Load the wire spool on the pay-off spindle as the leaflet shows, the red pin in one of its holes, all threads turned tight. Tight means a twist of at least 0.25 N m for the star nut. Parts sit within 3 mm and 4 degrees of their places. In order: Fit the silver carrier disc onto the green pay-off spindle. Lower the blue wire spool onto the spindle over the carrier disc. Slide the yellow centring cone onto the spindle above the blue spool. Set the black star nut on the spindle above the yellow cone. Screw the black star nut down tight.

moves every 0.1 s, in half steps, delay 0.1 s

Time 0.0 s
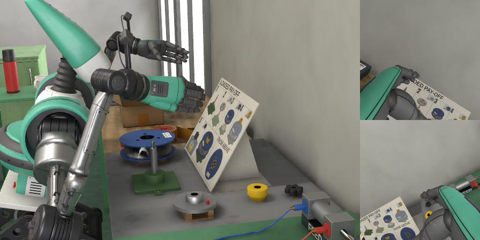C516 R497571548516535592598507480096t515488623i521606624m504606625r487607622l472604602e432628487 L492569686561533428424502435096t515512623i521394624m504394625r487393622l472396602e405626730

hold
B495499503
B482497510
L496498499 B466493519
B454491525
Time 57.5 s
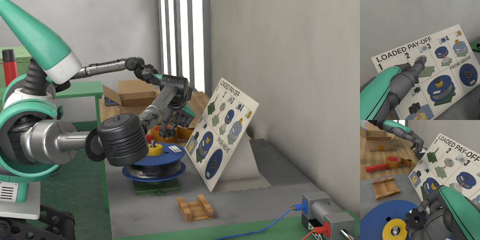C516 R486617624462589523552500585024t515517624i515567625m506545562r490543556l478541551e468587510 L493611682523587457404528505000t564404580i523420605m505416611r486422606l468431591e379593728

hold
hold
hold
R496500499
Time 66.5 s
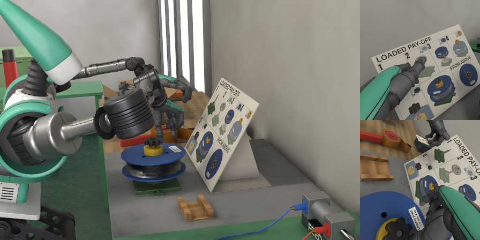C516 R484624627500600500551500586033t512517624i515586625m506543574r490540566l479539560e470576521 L493611682523587457404528505000t564404580i523420605m505416611r486422606l468431591e379594728

R449502499t506489500
Rt509494500
Rt508498501
Rt506500501
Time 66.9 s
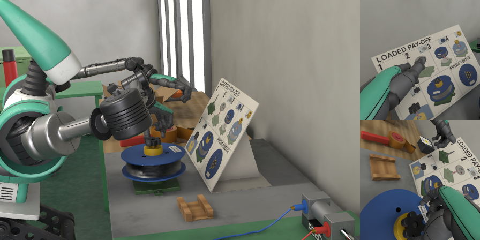C516 R476624626500600500551500586047t513503624i515586625m506543574r490540566l479539560e469575519 L493611682523587457404528505000t564404580i523420605m505416611r486422606l468431591e379594728

Rt504503501
R495498497500496500500t500501500i500496500
R492498492500488500500
R489500487500480500500i500496500
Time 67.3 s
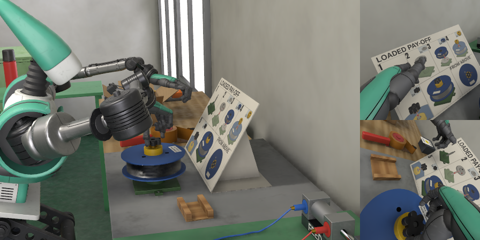C516 R476624625500600500549500587046t516502624i515584626m506543574r490540566l479539560e469576518 L493611682523587457404528505000t564404580i523420605m505416611r486422606l468431591e379594728

R489500485500478502500t500507501i501496500
R491500488500482502500t500518500i501486499m500500498r500500498l500500498
Rt499505500i500496500m500500501r500500501l500499500
Rt499502500i499495500m500500501r500500501l500500501
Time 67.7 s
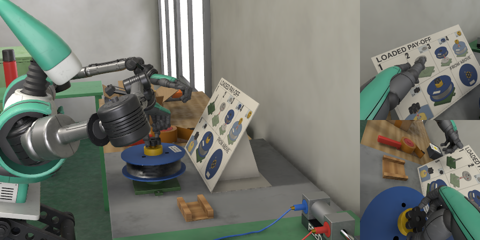C516 R474624623500600500537500593030t516514625i515574625m506543573r490540565l479539559e468578515 L493611681523587457404528505000t564404580i523420605m505416611r486422606l468431591e379594728

Rt500502500i500501500r500500501
Rt500503500
Rt500504500
Rt500505500
Rt500505500
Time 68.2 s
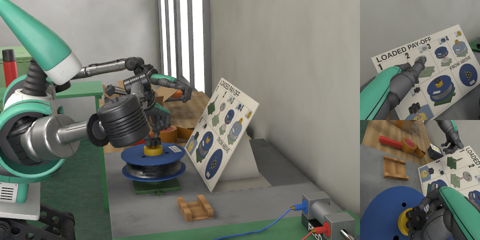C516 R474624623499600500537500593027t515517625i515575625m506543574r490540566l479539560e468578515 L493611682523587457404528505000t564404580i523420605m505416611r486422606l468431591e379594728

Rt500505500
Rt501512498i501488498m500500499r500500499l500500499
Rt502527493i503474493m500500497r500500497l500500497
Rt504540485i505462485l501500497
R500498502500510500500t504540485m500500497r500500497
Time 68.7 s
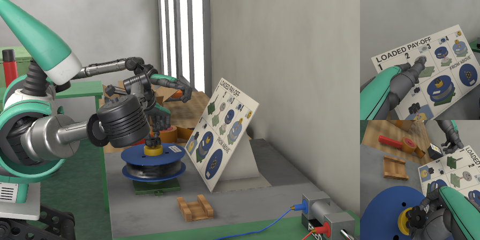C516 R474624623499600500537500593022t515520624i516570625m506543572r490540564l478539558e468578514 L493611681523587457404528505000t564404580i523420605m505416611r486422606l468431591e379594728

R500498502500528500500t505541484i505464485m500500497r500500497l501501498e497478512
R500498502500554500500m500500497r500500497l501500498
R500498502500580500500m500500497r500500497l500500498
R500498500500598498500t507540484m500500497r500500497l500500498
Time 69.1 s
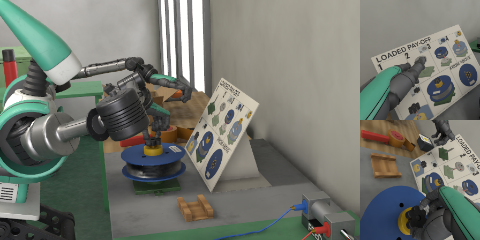C516 R474625623499600500565501576020t512522624i516570625m506543568r490540561l479540555e468573518 L493611681523587457404528505000t564404580i523420605m505416611r486422606l468431591e379594728

R502496500500604498500e506442581
R502496498500606498500t509540484m500500497r500501497l500501498
R500496498500606498500
R500496498500596498500e495460593
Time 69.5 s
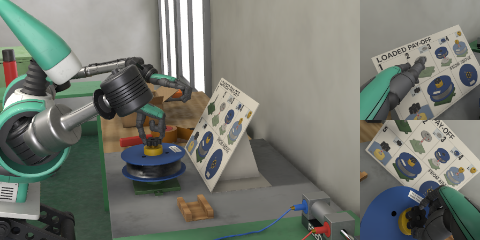C516 R474625623499600500597501524020t511522624i517570625m506543565r490541558l479541553e469565530 L493611682523587457404528505000t564404580i523420605m505416611r486422606l468431591e379594728

R501496496500576500500t512542483i504461483m500501499r499501499l500501499
R501496494498550500500t516543483i504461483
R499496494
Rt520543482i503461482m500501499r500502499l500500499
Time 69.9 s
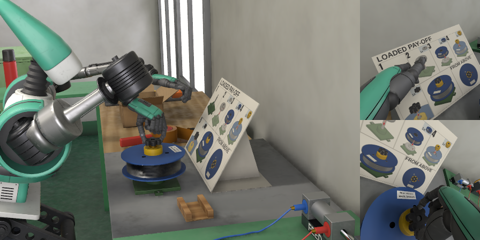C516 R474625623500600500598500480019t505523623i519569625m506544563r490542556l478542552e468559546 L493611682523587457404528505000t564404580i523420605m505416611r486422606l468431591e379594728

R499496494500504502500
Rt521544481i504460481
Rt517534489i502466487
Rt506512498i500489497
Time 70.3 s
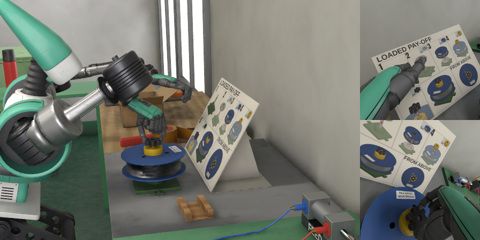C516 R474625623500600500598500479020t507523624i518569625m506545563r490543556l478542551e468559546 L493611682523587457404528505000t564404580i523420605m505416611r486422606l468431591e379594728

Rt499500500i501501500r500499500
Rt499500500
Rt499500499i500502500
Rt499499499i499502500
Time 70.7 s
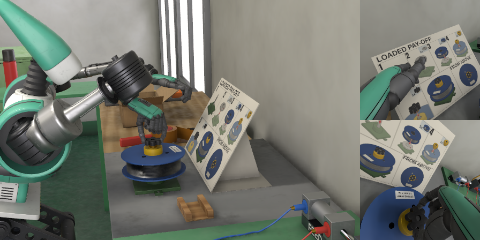C516 R474624622500600500598500478024t507520624i520572626m506545563r490542556l478542551e468559546 L493611682523587457404528505000t564404580i523420605m505416611r486422606l468431591e379594728

Rt501495499i499505500m500499502r500500502l500500501
Rt505489500i498513500m500498506r500499504l500499503
Rt507486500i497519499m500498507l501498506
Rt506492501i497512499m500499507r500499506l501499503
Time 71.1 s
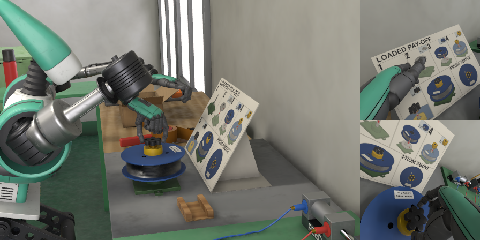C516 R474624622500600499597500478036t510512624i518582626m506543567r490542559l478541553e468559546 L493611681523587457404528505000t564404580i523420605m505416611r486422606l468431591e379594728

Ri497502500m500500505l500500502
Ri499496500m500501504r500499505l500500502
Rt501501500r500500502
R500498500i500498500r500500502
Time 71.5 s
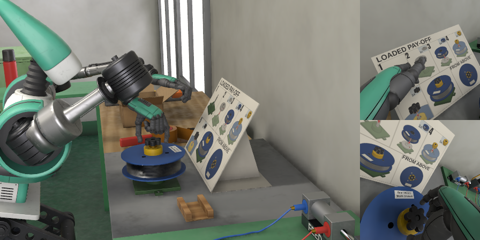C516 R474624622500600499598500478043t515507624i515587625m506544574r490540565l478540557e468559546 L493611682523587457404528505000t564404580i523420605m505416611r486422606l468431591e379594728

Rl501500502
R500494500
R500488500
R500472498l500499501
R504454493502498498500
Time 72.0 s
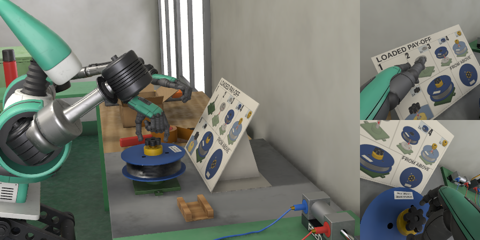C516 R475623622500600499598500478043t515507624i515586625m506544574r490540566l479540559e468559545 L493611682523587457404528505000t564404580i523420605m505416611r486422606l468431591e379594728

R515438477509486496500
R528432457516472493500t500497500i500503500
R540434441523460491500t500492500i500509500
R548440431527454488500t500487500i500513500
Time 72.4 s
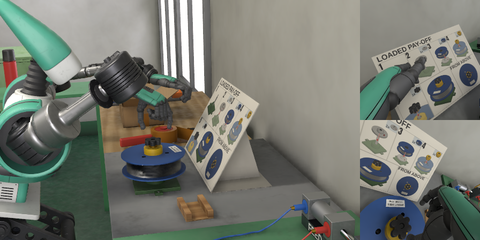C516 R480609616503600510600498494048t515504624i515590626m506544574r490540566l478539560e465560527 L493611682523587457404528505000t564404580i523420605m505416611r486422606l468431591e379594728

R554452424527452488500t500484499i500515498
R559462421527452488500
R561470420527452488500
R562476418527452488500
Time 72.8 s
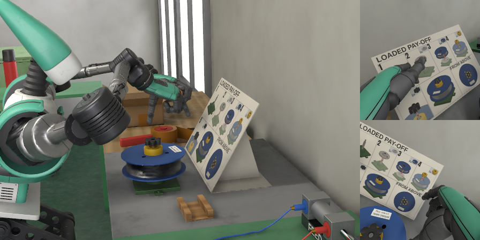C516 R490601604504596528597489522071t515489623i515605624m506544574r490540566l478539560e458572504 L493611682523587457404528505000t564404580i523420605m505416611r486422606l468431591e379594728

R561478420527454488500
R558480425525458489500
R546484441521468490500
R532490460514478493500
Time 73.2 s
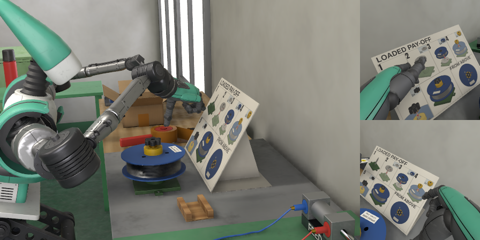C516 R502597589500589545585476547072t515488623i515605624m506544574r490540566l478539560e444588486 L493611681523587457404528505000t564404580i523420605m505416611r486422606l468431591e379594728

R514494483
hold
hold
R500500500
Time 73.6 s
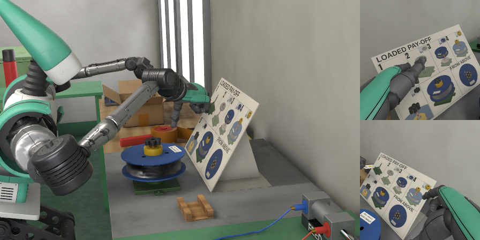C516 R505596586499587549581472551072t515488623i515605624m506544574r490540566l479539560e440591484 L493611682523587457404528505000t564404580i523420605m505416611r486422606l468431591e379594728

hold
hold
hold
hold
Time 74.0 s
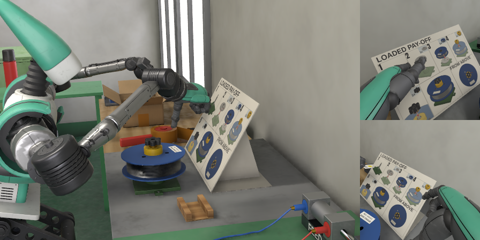C516 R505596586499587549581472551072t515488623i515605624m506544574r490540566l479539560e440591484 L493611682523587457404528505000t564404580i523420605m505416611r486422606l468431591e379594728

hold
hold
hold
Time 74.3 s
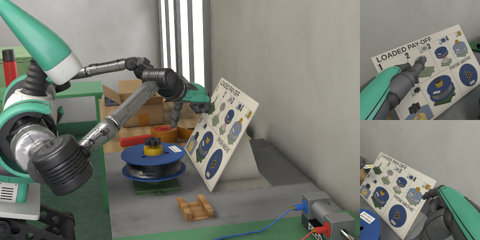C516 R505596586499587549581472551072t515488623i515605624m506544574r490540566l479539560e440591484 L493611682523587457404528505000t564404580i523420605m505416611r486422606l468431591e379594728

hold
hold
hold
hold
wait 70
done
